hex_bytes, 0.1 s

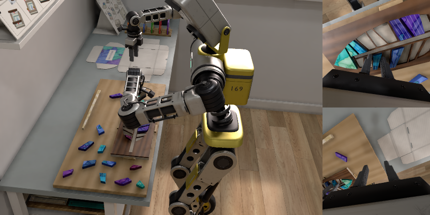R -111 927 1669, 0 100 0, 34 0 94, 45. L -88 1046 1344, 1 100 -1, -60 0 -80, 25. Base. Camera 1097, 2 60 80, 100 -3 0

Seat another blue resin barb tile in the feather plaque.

80080080080080080096A800800800800800800C62800800800
